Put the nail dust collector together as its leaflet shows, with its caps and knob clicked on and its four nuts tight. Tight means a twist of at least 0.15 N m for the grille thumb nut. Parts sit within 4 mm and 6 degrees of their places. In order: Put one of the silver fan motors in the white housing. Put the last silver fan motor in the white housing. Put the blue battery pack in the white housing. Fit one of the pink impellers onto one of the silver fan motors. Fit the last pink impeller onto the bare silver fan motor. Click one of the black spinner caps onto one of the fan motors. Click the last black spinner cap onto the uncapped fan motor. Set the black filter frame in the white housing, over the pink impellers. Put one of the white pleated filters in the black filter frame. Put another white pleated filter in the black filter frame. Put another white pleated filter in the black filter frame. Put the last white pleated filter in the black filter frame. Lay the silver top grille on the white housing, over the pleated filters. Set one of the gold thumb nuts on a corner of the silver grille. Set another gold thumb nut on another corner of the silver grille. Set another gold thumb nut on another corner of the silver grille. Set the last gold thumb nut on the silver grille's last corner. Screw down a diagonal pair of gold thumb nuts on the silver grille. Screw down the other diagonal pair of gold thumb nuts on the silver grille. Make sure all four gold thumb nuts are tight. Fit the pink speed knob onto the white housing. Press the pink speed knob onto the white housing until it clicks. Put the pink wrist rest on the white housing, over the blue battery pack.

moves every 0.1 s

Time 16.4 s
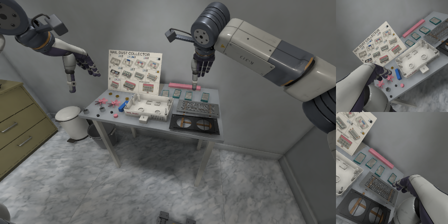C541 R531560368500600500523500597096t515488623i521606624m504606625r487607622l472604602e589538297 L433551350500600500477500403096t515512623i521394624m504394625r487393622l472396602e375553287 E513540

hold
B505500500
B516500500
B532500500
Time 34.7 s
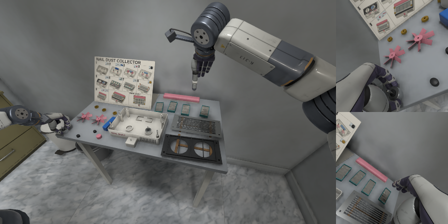C541 R531560368500600500523500597096t515488623i521606624m504606625r487607622l472604602e589538297 L364630365500600500490500401024t515473624i524434625m506434625r490460563l479461557e366554264 E513540

hold
Lr500500497l500500498
Li498510497m500511496r500500497l500500498
hold
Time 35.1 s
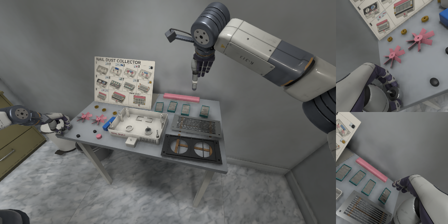C541 R531560368500600500523500597096t515488623i521606624m504606625r487607622l472604602e589538297 L364630365500600500490500401024t515473624i524435625m506434625r490460559l479460553e366554264 E513540

L500494500
L500485500r500499498l500499498
L501471500
L503458500
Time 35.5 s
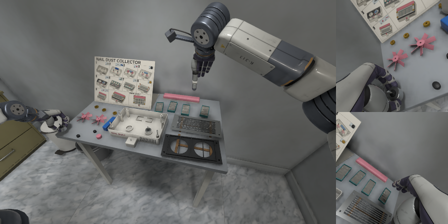C541 R531560368500600500523500597096t515488623i521606624m504606625r487607622l472604602e589538297 L364622365500600501490501401024t515473624i524435625m506434625r490459557l479459551e366553263 E513540

L513456503t501479493r499499499l500499499
L529464509
L545480513
L553492516r500498499
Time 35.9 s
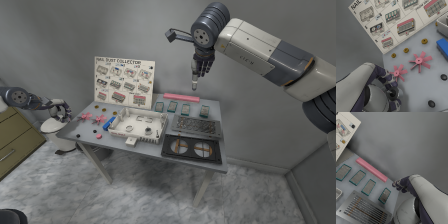C541 R531560368500600500523500597096t515488623i521606624m504606625r487607622l472604602e589538297 L374611368500600501490501401024t515473624i524435625m506434625r490458556l478458551e366552263 E513540

L557498517
L557500517
L557500515
L558499512
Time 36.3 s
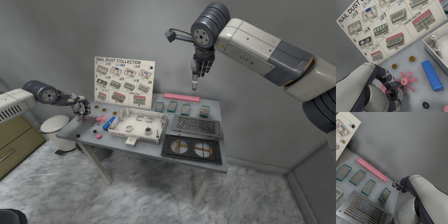C541 R531560368500600500523500597096t515488623i521606624m504606625r487607622l472604602e589538297 L396610374500600500490500401024t515473624i524435625m506434625r490457556l478458551e368557271 E513540

L558500507
L559500501
L558500496e509508521
L559500492
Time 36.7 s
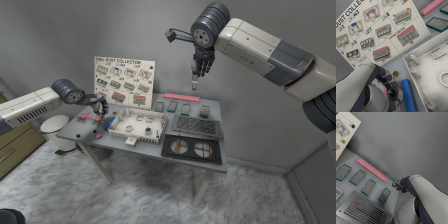C541 R531560368500600500523500597096t515488623i521606624m504606625r487607622l472604602e589538297 L422610375500600501490501401024t515473624i524435625m506434625r490457556l478458551e372561280 E513540

L558499491
L558501490499500500500
L552504492
L544512493
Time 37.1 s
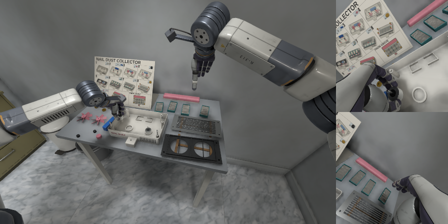C541 R531560368500600500523500597096t515488623i521606624m504606625r487607622l472604602e589538297 L444611371500600500490500400024t515473624i524435625m506434625r490457556l478458551e378566290 E513540

L532522495
L517530497
L506530499
L501526499
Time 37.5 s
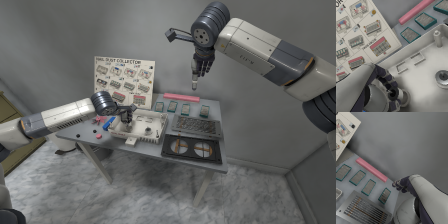C541 R531560368500600500523500597096t515488623i521606624m504606625r487607622l472604602e589538297 L450621370500600500490500400024t515473624i524435625m506434625r490457556l478458551e382571294 E513540

L500517500
L500508500
hold
Lt500479494
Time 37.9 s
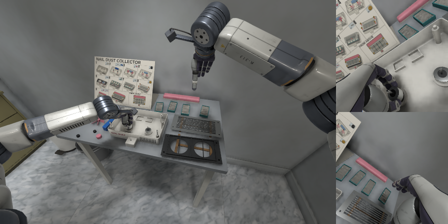C541 R531560368500600500523500597096t515488623i521606624m504606625r487607622l472604602e589538297 L450625370500600500490500400024t515473624i524435625m506434625r490457556l478458551e382572294 E513540

hold
hold
L500501499
L499501499
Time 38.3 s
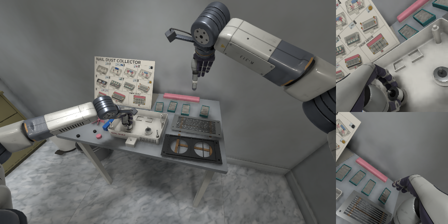C541 R531560368500600500523500597096t515488623i521606624m504606625r487607622l472604602e589538297 L450625370500600500490500400024t514473624i524435625m506434625r490457556l478458551e382572294 E513540

L499503499e499496500
L499503500
L500504500
L500504500
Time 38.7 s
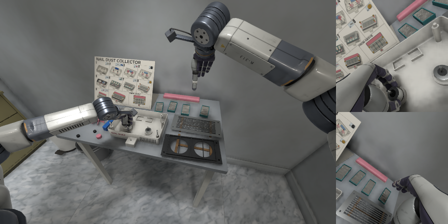C541 R531560368500600500523500597096t515488623i521606624m504606625r487607622l472604602e589538297 L450627370500600500490500400024t514473624i524435625m506434625r490457556l478458551e381571294 E513540

hold
hold
L500501500
hold
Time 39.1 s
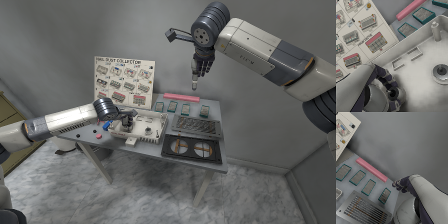C541 R531560368500600500523500597096t515488623i521606624m504606625r487607622l472604602e589538297 L450627370500600500490500400024t514473624i524435625m506434626r490457556l478458551e382572294 E513540

hold
L500502499
L500505499
hold
hold
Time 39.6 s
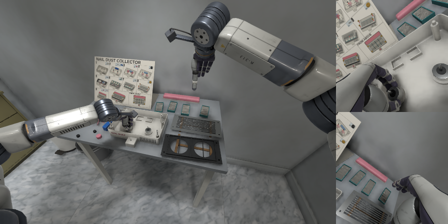C541 R531560368500600500523500597096t515488623i521606624m504606625r487607622l472604602e589538297 L450628370500600500490500400024t514473624i524435625m506434625r490457556l478458551e382572294 E513540

L500502500499500500500
hold
hold
L500501500t501489498i499505499m500506498
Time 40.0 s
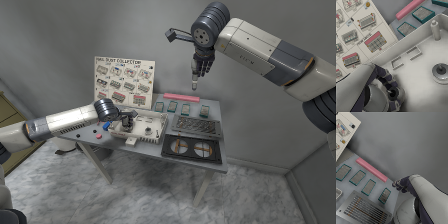C541 R531560368500600500523500597096t515488623i521606624m504606625r487607622l472604602e589538297 L450628370500600500490500401024t514473624i524435625m506434625r490457556l478458551e382572294 E513540

L500500499t500499500i500499500m500501500
L500499499t500502500i500498500m500498500
Lt500504500i500496500m500496500
L500499500t500509500i500490500m500490500r500501502l500501501
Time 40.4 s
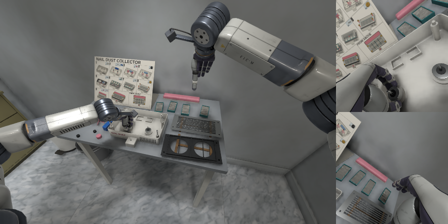C541 R531560368500600500523500597096t515488623i521606624m504606625r487607622l472604602e589538297 L450628370500600499490499401029t514476624i524432625m506432625r490457556l478458551e382572294 E513540

Li500490500m500489500r500504504l501502505
Lt501505500i500494500m500494500r500501505l500501504
Lt501501500r500501503l500501503
Lr500499504l500501504
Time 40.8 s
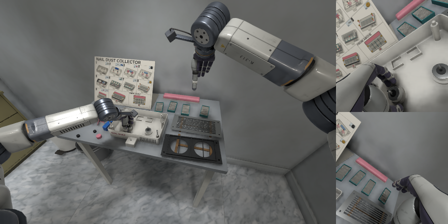C541 R531560368500600500523500597096t515488623i521606624m504606625r487607622l472604602e589538297 L450628370500600499490499401046t515483625i524423625m506422626r490459560l478460555e382572294 E513540

L500498500l501501504
L500493500r500499503l501500504
L499487500r500500502
L499481500
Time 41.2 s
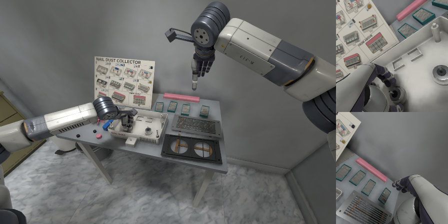C541 R531560368500600500523500597096t515488623i521606624m504606625r487607622l472604602e589538297 L450626370500600499490499401045t515483625i524423625m506423626r490458564l479461559e381571294 E513540

L498476501r500501501
L496470501500501500500r500501501
L491469502500502500500t500512500i500488500m500489500
L486469504500504500500t500524500i500476500m500477500
